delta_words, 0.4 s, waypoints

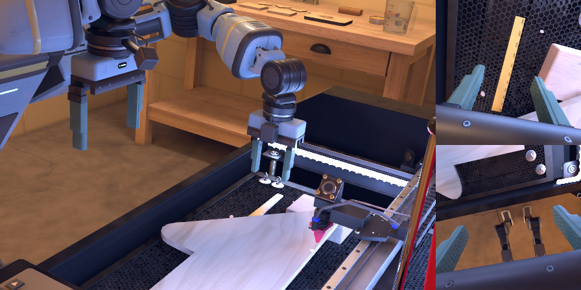R -136 347 863, 0 100 0, -53 0 -85, 110. L 161 539 1186, 0 100 -1, 86 0 -51, 61. Camera 1386, 3 38 92, 100 -9 0

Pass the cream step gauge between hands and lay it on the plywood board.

R right 0 L right 3 down 4 near 2 cw 1
